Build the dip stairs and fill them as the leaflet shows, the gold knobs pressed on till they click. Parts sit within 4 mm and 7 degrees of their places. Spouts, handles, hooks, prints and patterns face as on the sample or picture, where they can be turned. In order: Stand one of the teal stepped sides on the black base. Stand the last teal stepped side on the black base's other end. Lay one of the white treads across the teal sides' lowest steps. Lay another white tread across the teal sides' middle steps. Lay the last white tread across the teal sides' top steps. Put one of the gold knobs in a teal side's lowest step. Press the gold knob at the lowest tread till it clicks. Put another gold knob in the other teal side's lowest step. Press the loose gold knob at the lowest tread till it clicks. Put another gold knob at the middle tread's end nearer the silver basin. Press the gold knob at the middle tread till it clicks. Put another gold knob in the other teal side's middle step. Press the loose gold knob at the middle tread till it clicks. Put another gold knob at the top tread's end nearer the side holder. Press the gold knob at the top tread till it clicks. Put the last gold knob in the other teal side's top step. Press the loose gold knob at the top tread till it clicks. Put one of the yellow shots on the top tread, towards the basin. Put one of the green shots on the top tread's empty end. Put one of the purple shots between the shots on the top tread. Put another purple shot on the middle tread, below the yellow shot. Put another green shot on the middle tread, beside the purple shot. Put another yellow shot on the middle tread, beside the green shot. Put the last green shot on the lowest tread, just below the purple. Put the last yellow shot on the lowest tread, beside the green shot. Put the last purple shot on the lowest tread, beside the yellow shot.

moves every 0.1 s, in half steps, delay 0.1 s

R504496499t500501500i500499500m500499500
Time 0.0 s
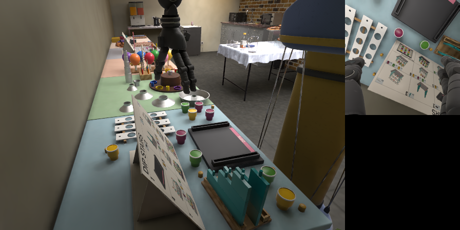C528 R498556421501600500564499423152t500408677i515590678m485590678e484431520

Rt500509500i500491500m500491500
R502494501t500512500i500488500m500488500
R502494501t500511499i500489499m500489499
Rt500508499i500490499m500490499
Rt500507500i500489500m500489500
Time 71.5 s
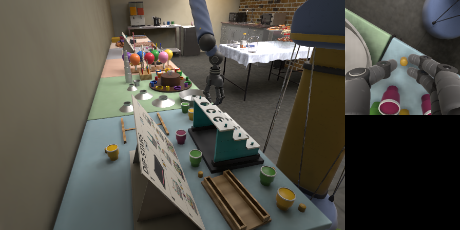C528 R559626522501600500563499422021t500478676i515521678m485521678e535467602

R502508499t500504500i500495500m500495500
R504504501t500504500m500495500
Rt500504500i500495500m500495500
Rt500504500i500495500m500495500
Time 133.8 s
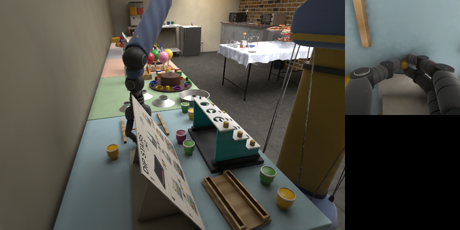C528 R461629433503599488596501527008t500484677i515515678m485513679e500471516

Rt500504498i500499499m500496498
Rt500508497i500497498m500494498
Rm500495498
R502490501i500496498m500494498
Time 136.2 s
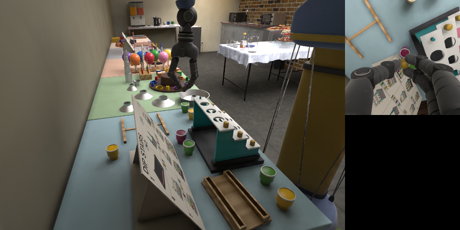C528 R511570450493599489595503469005t500486676i515514678m485512678e508444558

R582526525498526499500e502520507
R554542514501516498500
R525536506
R508524500501502498500t500505498i500496498m500495498
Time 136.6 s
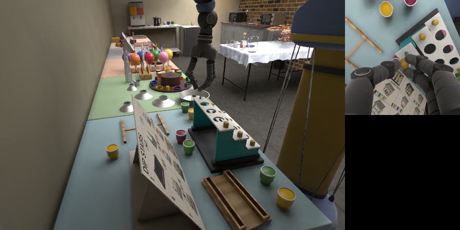C528 R528574455491599489587503451005t500486676i515514678m485512678e508446558

Rt500504499
hold
R504496501i500497499
Rt500505498m500496499
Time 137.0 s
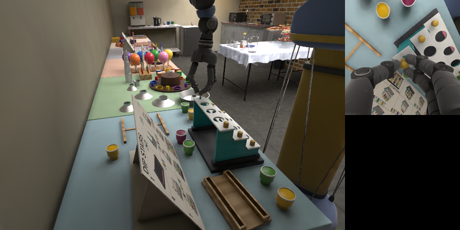C528 R529578455492599490587502450005t500485677i515514677m485512678e508448557

hold
hold
R502502501
R504506501
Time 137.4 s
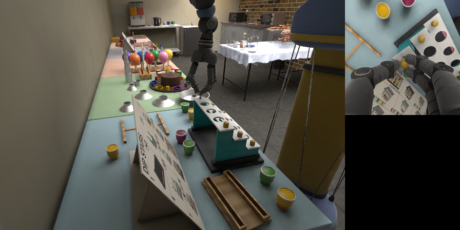C528 R529578455492599490587502450006t500485676i515514678m485512678e508448558

R504508499
R504508499
R502510499
R502512499
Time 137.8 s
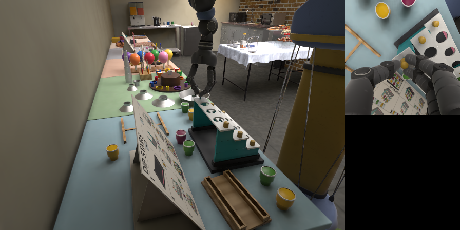C528 R529580455492599490587502450006t500485676i515514678m485512678e507449557

hold
R504500501
hold
hold
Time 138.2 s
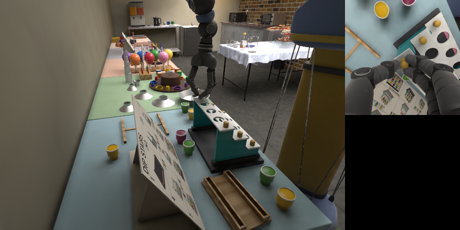C528 R528582455492599490587502451006t500485676i515514678m485512678e507450557

R504498499t500503499m500497499
R505500497t500501500i500499500m500499500
Rt500499500i500501500m500501500
Rt500498500i500502500m500502500
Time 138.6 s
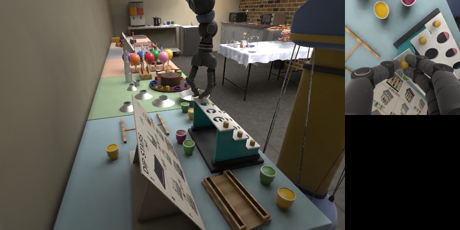C528 R529582455492599490587502450006t500485677i515514678m485513679e507450557

R504490501t500497500i500504500m500504500
R504482501t500496500i500505500m500505500
R502480499t500496500i500506500m500507500
R502482499t500505499i500496500m500494499
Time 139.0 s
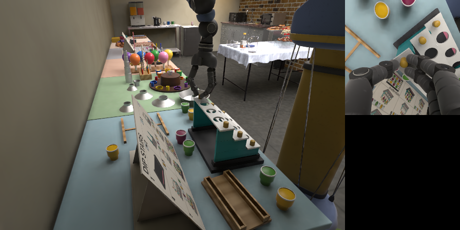C528 R529581455492599490587502450013t500482677i515518678m485516679e507450557

R502488499502500499500t500506500i500496501m500494500
R502492499505500497500i500496500
R499496498506500495500t500504500i500495500m500494500
R499496498509500492500t500505500i500494500m500494500
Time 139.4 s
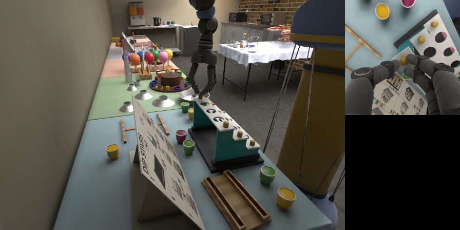C528 R529579455493599491587502451006t500486677i515516678m485513679e507449556

R498496499509500492500t500505500
R501496498509500492500t500504500i500494500
R500498500508500494500t500502499i500498499m500497499e494488479
R501498498507500496500t500504498i500496498m500496498
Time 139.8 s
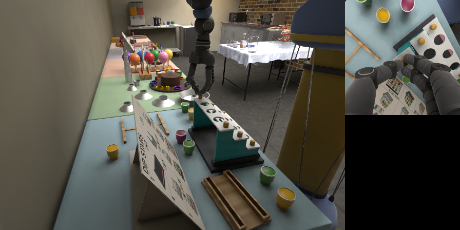C528 R528579455498600497587500451000t500491677i515510678m485507679e506448552

Rt500506497i500495497m500495497
Rt500507497i500495498m500494497
Rt500504499i500498500m500497499
Rt500501500i500500501m500499500
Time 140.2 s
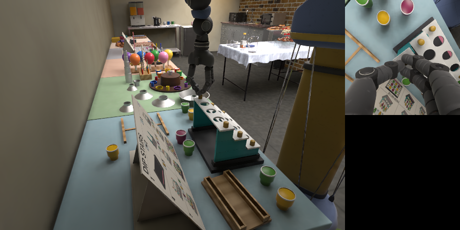C528 R528579455500600500587500451000t500493675i515507677m485505677e505446549

R502504501
R502514501
R502520499t500501500
R504522499t500502499i500499499m500496499
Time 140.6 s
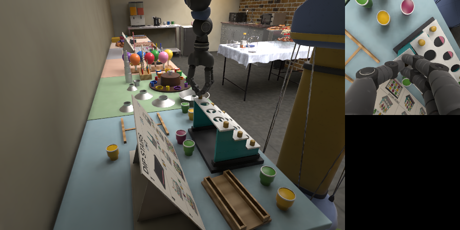C528 R528580455500600500587500451000t500493676i515507677m485505677e505447548

R502530501t500503498i500499499
R501536502t500504499i500499500
R501536502t500504499
hold
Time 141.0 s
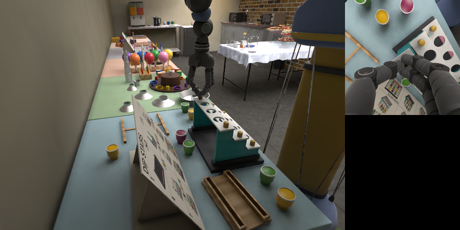C528 R528581455500600500587500451000t500492675i515506676m485504676e505448548

hold
R501524504
R501510504
R501486502
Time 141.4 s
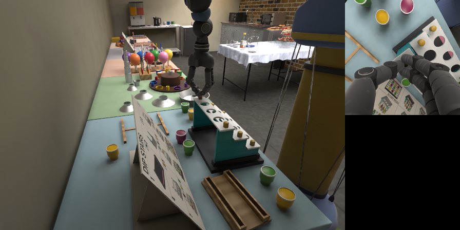C528 R528581455500600500587499451000t500492675i515506676m485504676e505448549

R503460497
R502434480t500498500i500503500m500502500e501466498
R499422456t500490501i500510501m500511501e495458475
R493444427t500484501i500515501m500517500e486468437
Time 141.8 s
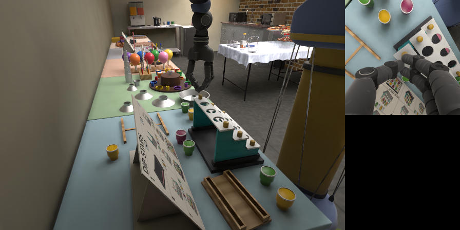C528 R527572452500600500587500451000t500492676i515508677m485506678e505444549

R485470404t500486501i500513501m500515500e480480415
R480486392500500500500e482488401
R482490394e486492408
R483488397e490492409
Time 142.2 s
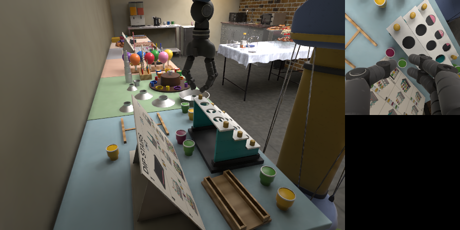C528 R523566432500600500587500451023t500477677i515522678m485521678e502439531

R484488399e494494410
R486496408
R488506421
R495516448
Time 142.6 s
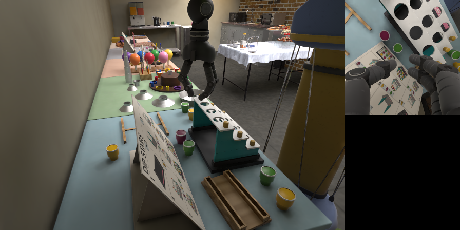C528 R519565412501600500587500451024t500476677i515522678m485522678e500437511

R499520477
R501512496
hold
R504498501
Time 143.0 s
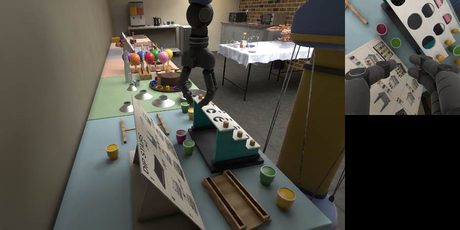C528 R518569407500600500587500451024t500476677i515522678m485522678e500439504

hold
hold
hold
hold
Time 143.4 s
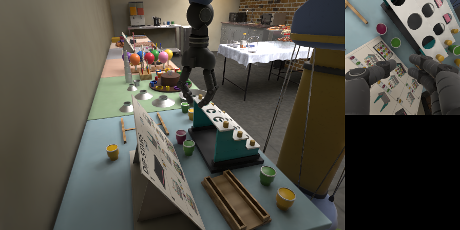C528 R519569407500600500587500451024t500476677i515522678m485522678e500440504

R504498499
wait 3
R502486501t500492500i500508500m500508500
R496470501t500484500i500516500m500516500
R474454503e502476515
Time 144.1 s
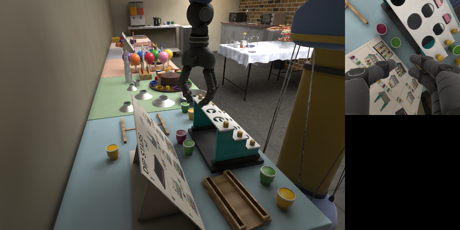C528 R518567407500600500587500451031t500472677i515526678m485526678e500439504

R447448503500502500500e502472520
R418460502500506500500e502480521
R401480503500506500500
R390488504502506501500
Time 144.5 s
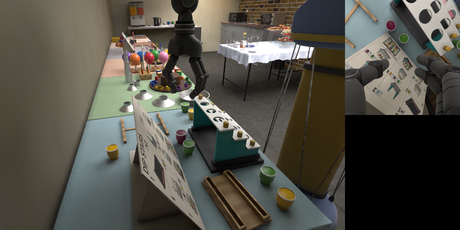C528 R505559408501600499586499449055t500460677i515538678m485538678e500434508

R390490504502506501500
R391490502499506502500
R390490504499506502500e500500487
R392488505501506502500e501498477
